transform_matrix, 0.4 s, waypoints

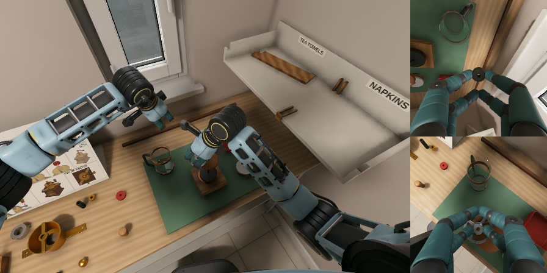R 456 -30 224, 24 36 -90, 83 -55 0, 0, tips 19 -6 130, 19 7 130, -19 15 131, -19 -16 131. L 587 60 278, 40 -13 -91, 80 53 28, 15, tips 18 15 131, 19 -15 131, -19 -6 128, -19 6 128. Base. Camera 127 -12 760, 59 -10 -80, -16 -99 0
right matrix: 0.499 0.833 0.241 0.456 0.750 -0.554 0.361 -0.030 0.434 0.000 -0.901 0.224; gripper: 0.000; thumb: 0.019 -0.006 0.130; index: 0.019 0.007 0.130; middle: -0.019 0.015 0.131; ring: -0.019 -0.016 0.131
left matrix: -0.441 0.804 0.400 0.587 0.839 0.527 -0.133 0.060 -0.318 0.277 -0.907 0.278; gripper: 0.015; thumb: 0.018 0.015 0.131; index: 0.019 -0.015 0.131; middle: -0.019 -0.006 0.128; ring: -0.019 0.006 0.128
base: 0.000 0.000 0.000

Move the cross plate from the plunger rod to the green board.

right matrix: 0.569 0.773 0.281 0.437 0.695 -0.634 0.338 0.041 0.440 0.003 -0.898 0.154; thumb: 0.019 -0.003 0.129; index: 0.019 0.004 0.128; middle: -0.019 0.009 0.129; ring: -0.019 -0.012 0.129
left matrix: -0.441 0.804 0.400 0.587 0.839 0.527 -0.135 0.061 -0.319 0.276 -0.906 0.277; gripper: 0.000; thumb: 0.018 0.004 0.126; index: 0.020 0.003 0.122; middle: -0.019 0.003 0.124; ring: -0.019 -0.002 0.124
